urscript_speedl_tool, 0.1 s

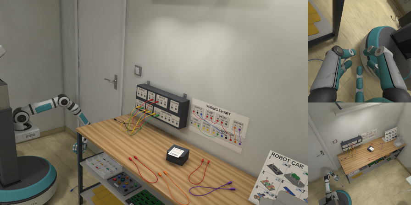R -610 1294 2044, -29 65 -71, -81 23 54, 43, tips 0 -29 147, 28 -9 146, 17 24 146, -17 24 147, -28 -9 147. Base. Camera 1688, 3 34 94, 100 -9 0

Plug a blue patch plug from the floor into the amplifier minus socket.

speedl(in_tool([-0.063, 0.020, 0.054, 0.00, 0.00, 0.00]), a=5)
rq_move(186)
set_thumb([0.000, 0.000, 0.000])
set_index([0.000, 0.000, 0.000])
set_middle([0.000, 0.000, 0.000])
set_ring([0.000, 0.000, 0.000])
set_little([0.000, 0.000, 0.000])
set_base([0.000, 0.000, 0.00])
